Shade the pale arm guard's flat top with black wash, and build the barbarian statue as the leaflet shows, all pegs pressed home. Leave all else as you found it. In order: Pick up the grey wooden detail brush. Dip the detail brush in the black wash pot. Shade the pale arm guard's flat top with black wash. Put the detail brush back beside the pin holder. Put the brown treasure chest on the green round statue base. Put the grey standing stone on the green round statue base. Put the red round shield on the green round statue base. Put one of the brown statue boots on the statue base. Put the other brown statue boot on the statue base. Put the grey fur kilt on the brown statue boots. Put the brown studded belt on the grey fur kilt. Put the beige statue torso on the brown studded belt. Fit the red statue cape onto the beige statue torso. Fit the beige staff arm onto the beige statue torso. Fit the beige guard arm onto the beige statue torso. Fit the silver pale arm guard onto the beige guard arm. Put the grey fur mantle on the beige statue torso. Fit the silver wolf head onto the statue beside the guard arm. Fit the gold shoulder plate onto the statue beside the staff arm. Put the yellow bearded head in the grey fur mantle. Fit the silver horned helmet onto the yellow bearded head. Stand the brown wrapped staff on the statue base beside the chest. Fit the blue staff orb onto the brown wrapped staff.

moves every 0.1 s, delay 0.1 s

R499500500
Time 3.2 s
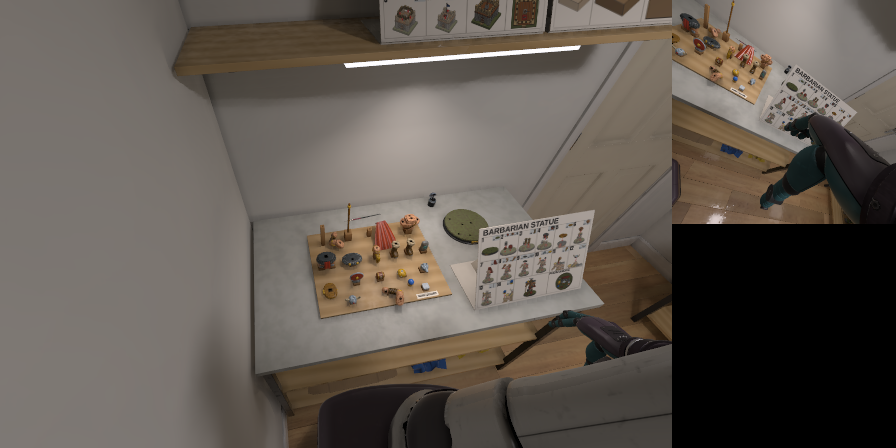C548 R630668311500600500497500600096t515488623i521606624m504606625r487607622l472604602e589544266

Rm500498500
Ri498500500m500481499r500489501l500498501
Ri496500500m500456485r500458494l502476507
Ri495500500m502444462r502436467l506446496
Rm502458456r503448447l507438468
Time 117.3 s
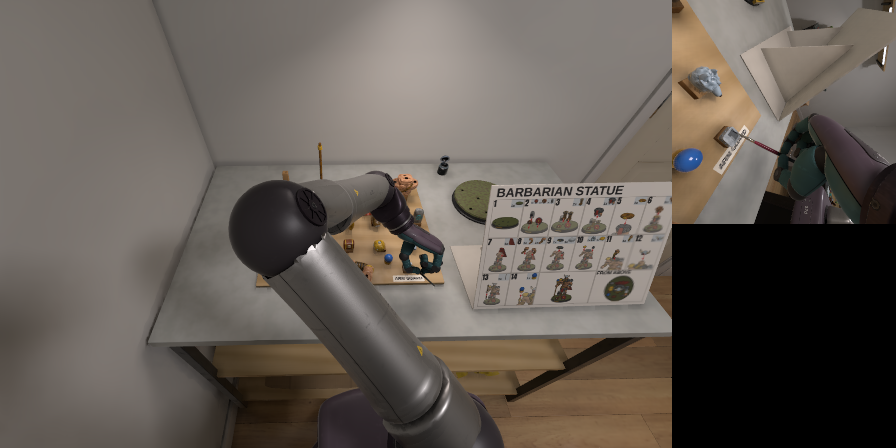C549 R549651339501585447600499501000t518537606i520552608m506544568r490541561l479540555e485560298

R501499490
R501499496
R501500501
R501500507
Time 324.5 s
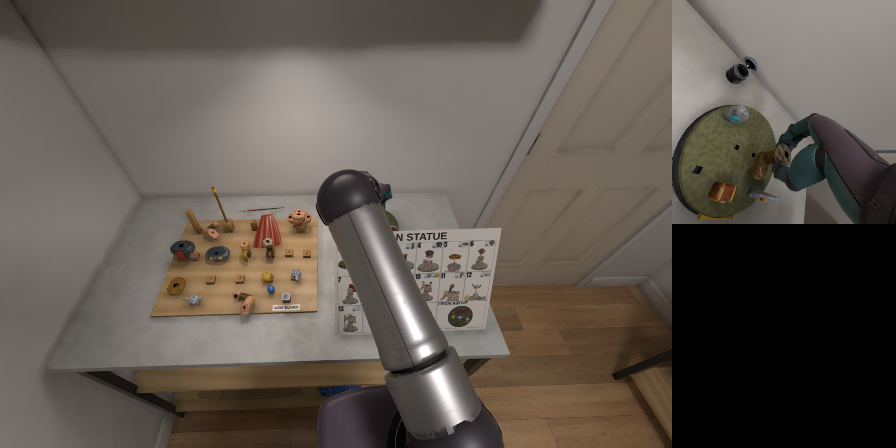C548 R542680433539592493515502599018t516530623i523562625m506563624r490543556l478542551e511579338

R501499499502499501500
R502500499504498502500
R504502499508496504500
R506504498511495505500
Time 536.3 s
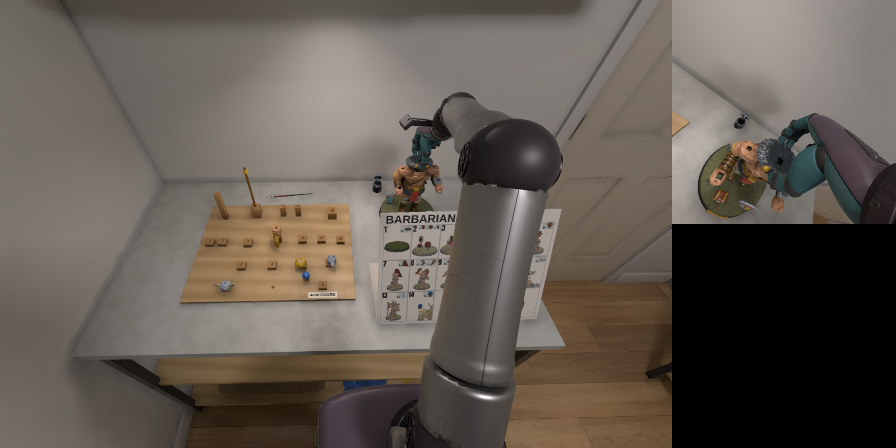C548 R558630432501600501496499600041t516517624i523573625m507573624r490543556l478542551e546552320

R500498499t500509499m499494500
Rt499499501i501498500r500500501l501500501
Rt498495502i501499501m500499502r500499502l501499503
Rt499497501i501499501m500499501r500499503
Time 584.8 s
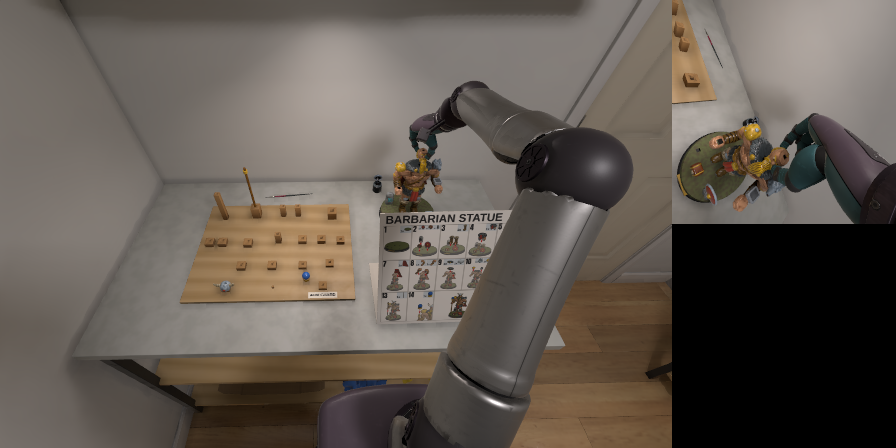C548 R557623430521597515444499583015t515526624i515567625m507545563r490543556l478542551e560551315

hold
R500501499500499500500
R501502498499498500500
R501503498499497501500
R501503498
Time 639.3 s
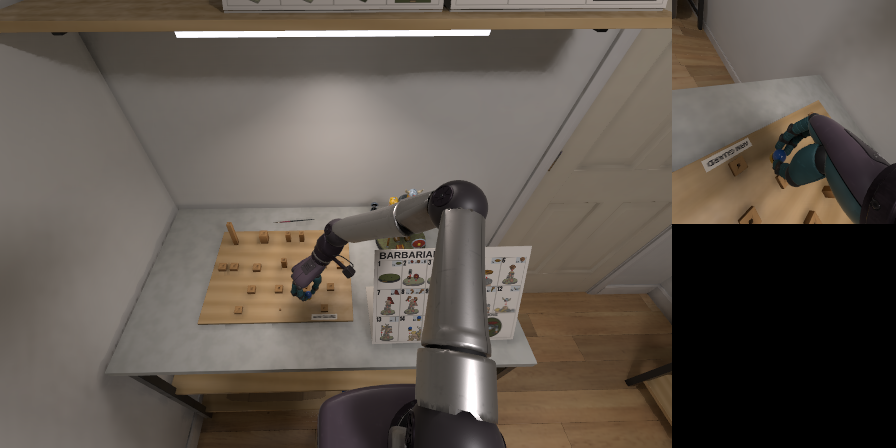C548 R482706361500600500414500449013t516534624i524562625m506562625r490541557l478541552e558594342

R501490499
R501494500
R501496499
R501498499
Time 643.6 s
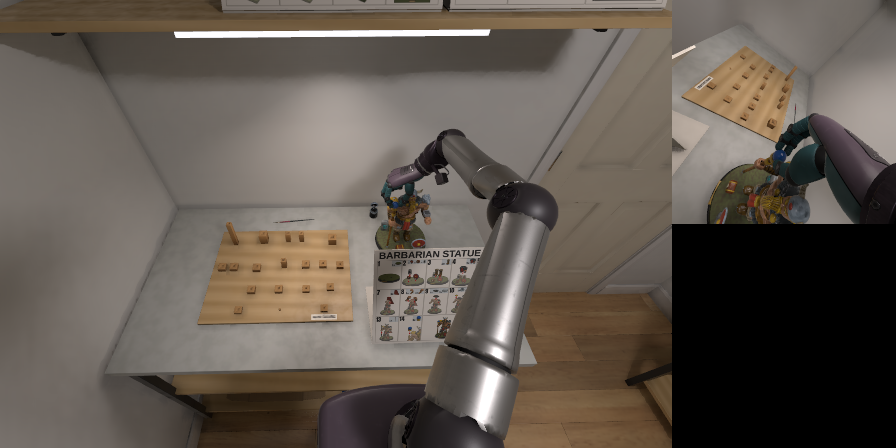C548 R550665415501600497401501510012t515534624i524561625m506561625r490543555l478542551e579590333

R500501498502501500500
R500503497503501500500
R501503497503500500500
R501502497503500500500
hold
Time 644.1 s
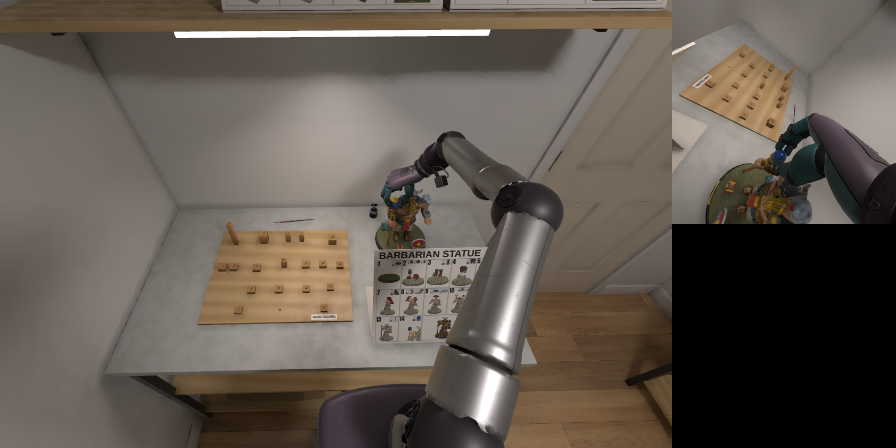C548 R550666415500600500401500511012t515534624i524561625m506561625r490543555l478542551e580588331

hold
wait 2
R499500499
R499500499500500499500
hold
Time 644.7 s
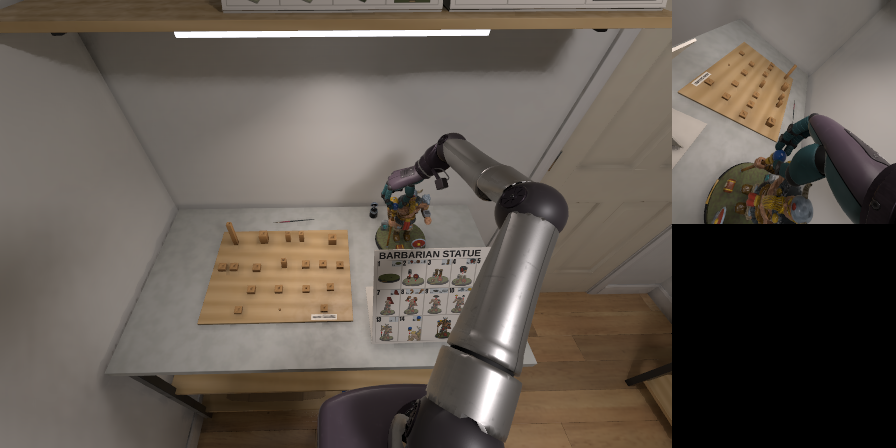C548 R550666415501600501401500511012t515534624i524561625m506561625r490543555l478542551e581588331

R500500499
R500501499
hold
R500501499
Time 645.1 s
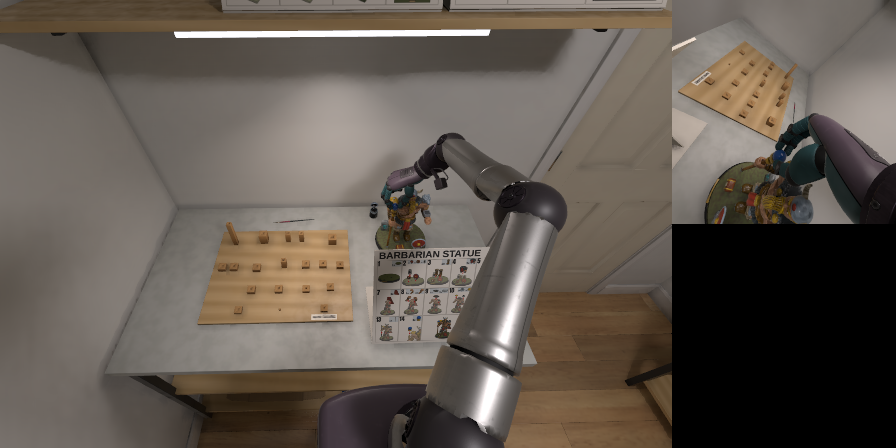C548 R550666415501600501401501511012t515534624i524561625m506561625r490543555l478542551e580588331

R500501499
hold
R499501499
R499501499
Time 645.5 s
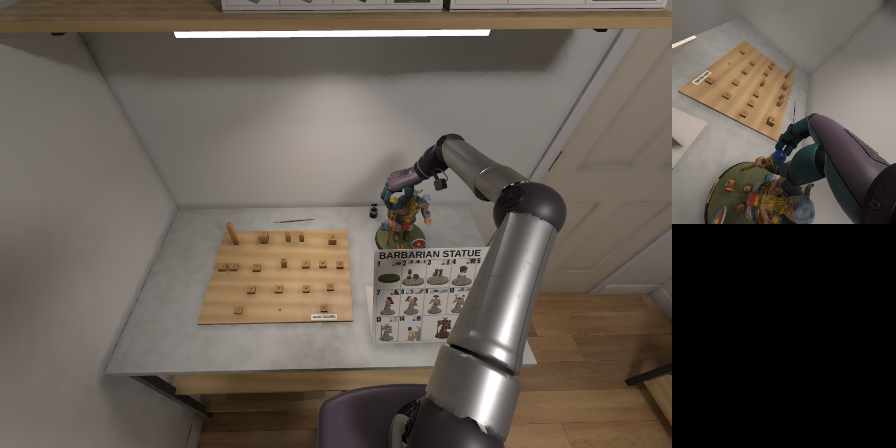C548 R550667415501600501401501511012t515534624i524561625m506561625r490543555l478542551e580588331

hold
R500501499
R500501498
R500502498
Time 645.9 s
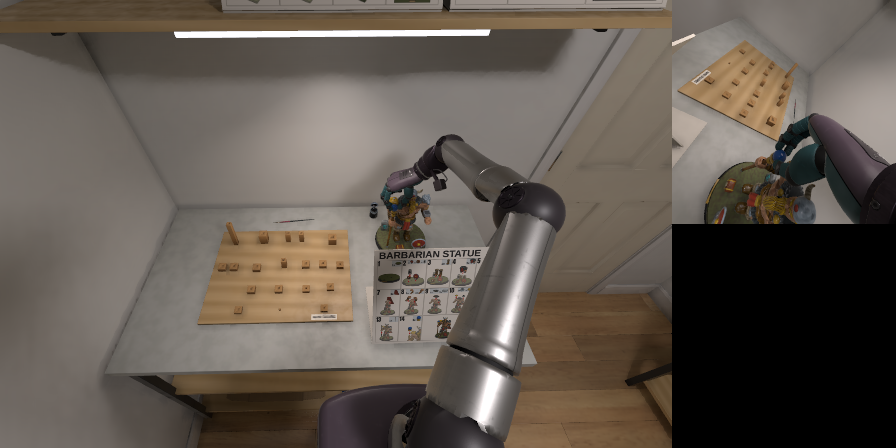C548 R550668415501600501401501511012t515534624i524561625m506561625r490543555l478542551e580589331

R500502498
R500503499
R500503499
R500503499
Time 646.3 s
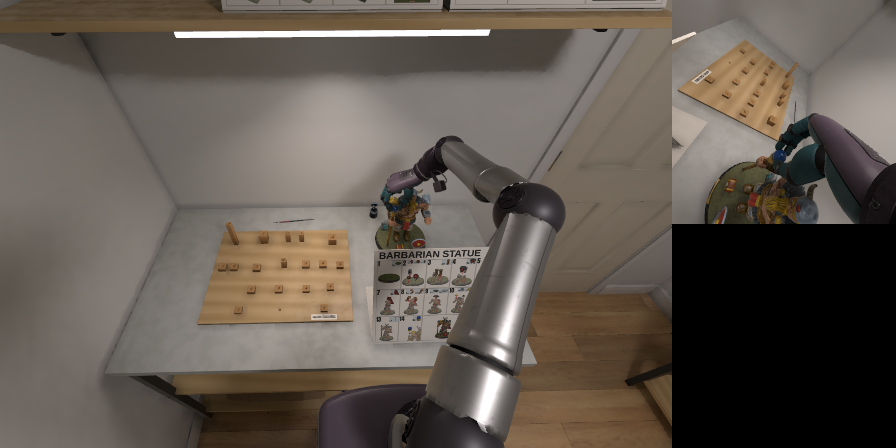C548 R550669415501600501401501511012t515534624i524561625m506561625r490543555l478542551e580589331

hold
R500499499
hold
hold
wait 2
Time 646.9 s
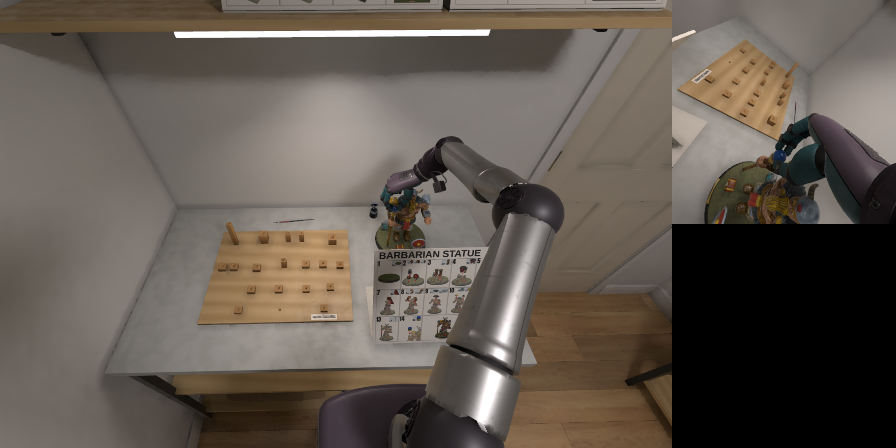C548 R550669415501600501401501511012t515534624i524561625m506561625r490543555l478542551e580589332

hold
Rt500515495i499492498m500492497
Rt500506498i499497499m500497499
Rt500499500i500501500m500501500
Rt500497500i500503500m500503500
Rt500496500i500505500m500505500
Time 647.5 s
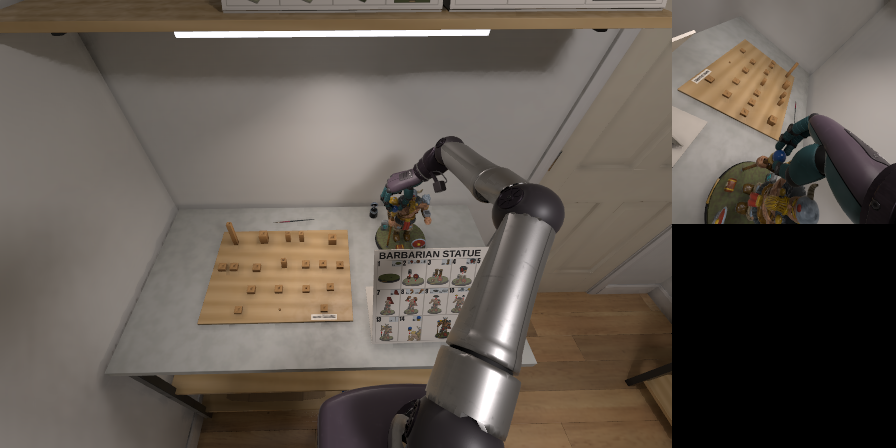C548 R550669415501600501401501511016t515532624i524563625m506563625r490543555l478542551e580589331

Rt500492500i500508500m500508500r500499504l500499503
Ri500505500m500505500
Rt500496500r500498507l501498506
Rr500499503l500499504
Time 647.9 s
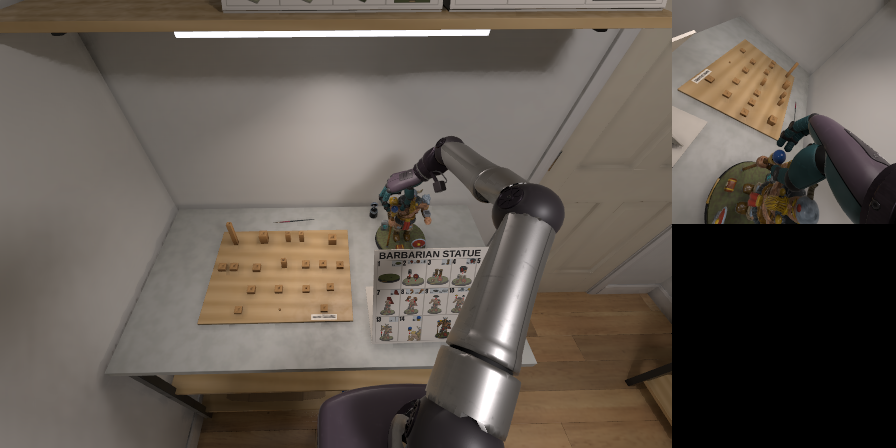C548 R550669415501600501401501511030t515524624i524569625m506569625r490541560l478541554e580589331

Rl500500503
Rr500500502l500500502
R500495498
R500490498
R500480499r500500502l500500501
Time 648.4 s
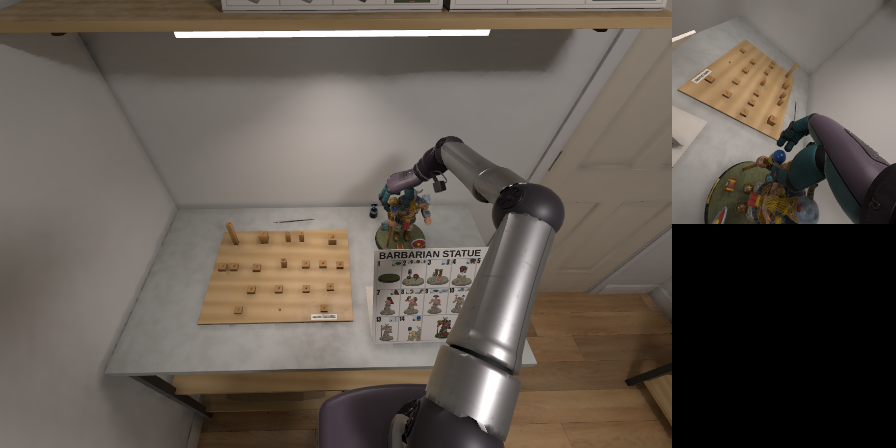C548 R550668415501600501401501511030t515524624i524569625m506569625r490541563l478540558e580588331

R500472498
R500471493r500500502
R500476485l501499501
R501486473
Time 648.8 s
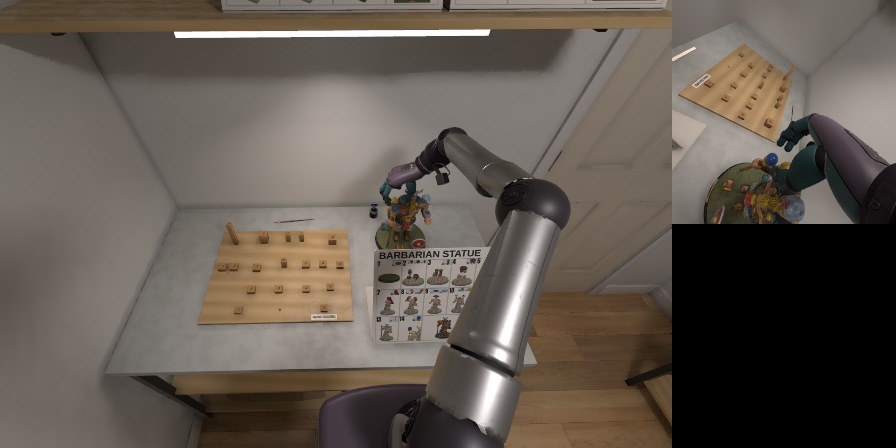C548 R550660414501600501401501511030t515524624i524569625m506569625r490541565l478540559e581583329

R501494461
R501499449
R501501441
R502501440
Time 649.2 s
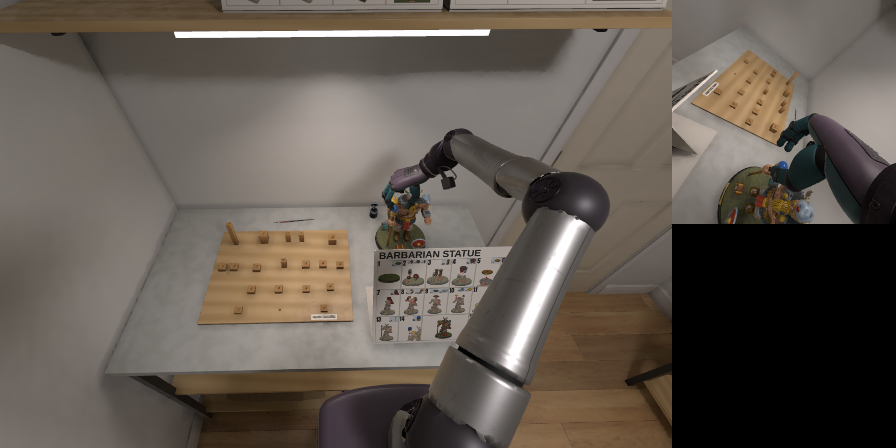C548 R550658401501600501401501511030t515524624i524569625m506569625r490541566l479539560e586572318

R502502444
R501501456
R500501468
R500501480
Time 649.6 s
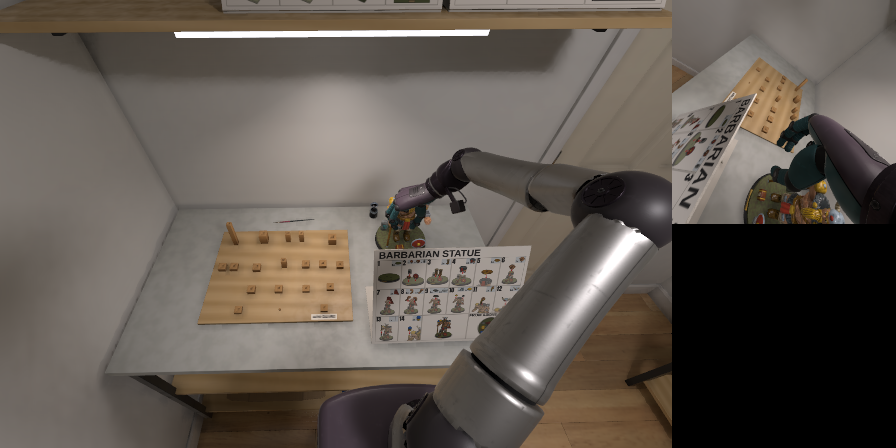C548 R547655388501600502401501512030t515524624i524569625m506569625r490541566l479539560e585560311

R500500488
hold
R500499496
hold
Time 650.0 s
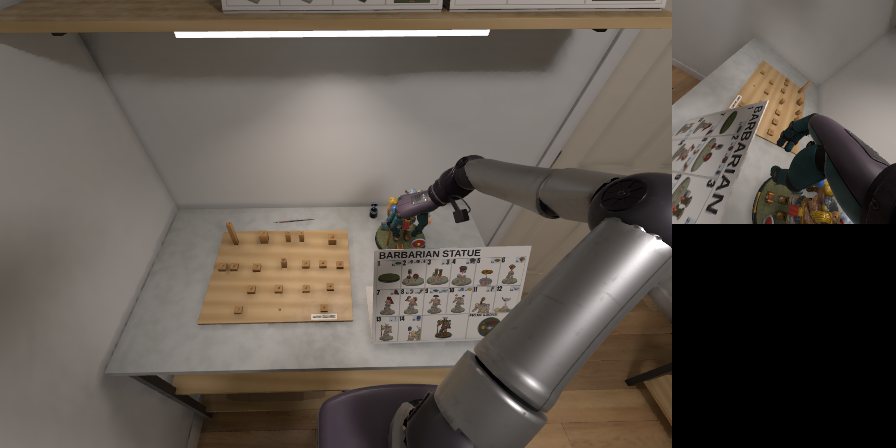C548 R547656385501600501401501512030t515524624i524569625m506569625r490541566l479539560e585559309

hold
hold
hold
hold
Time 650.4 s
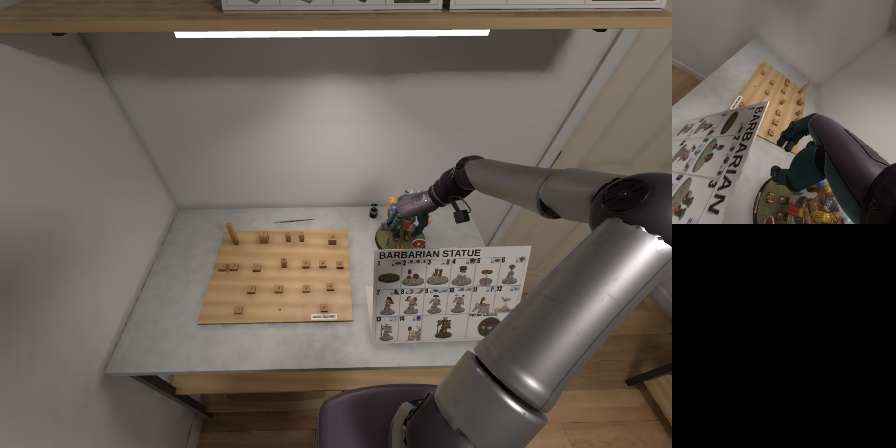C548 R547656384501600501401501512030t515524624i524569625m506569625r490541566l479539560e585559309

hold
hold
hold
hold
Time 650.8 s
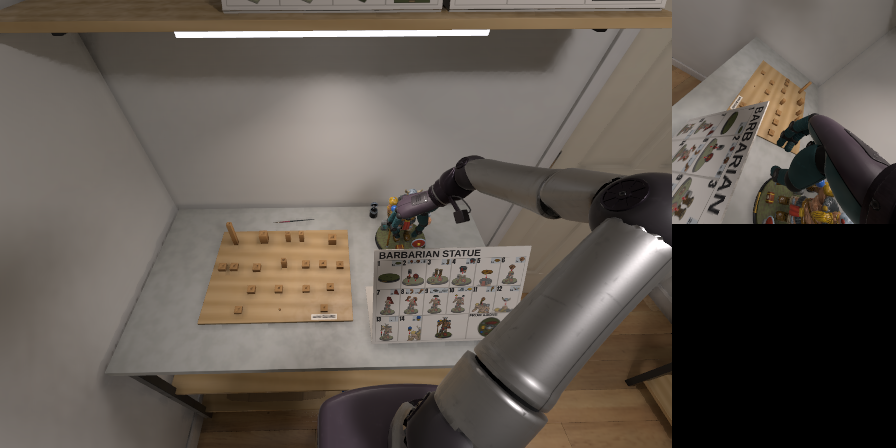C548 R547656384501600501401501512030t515524624i524569625m506569625r490541566l479539560e585559309

done
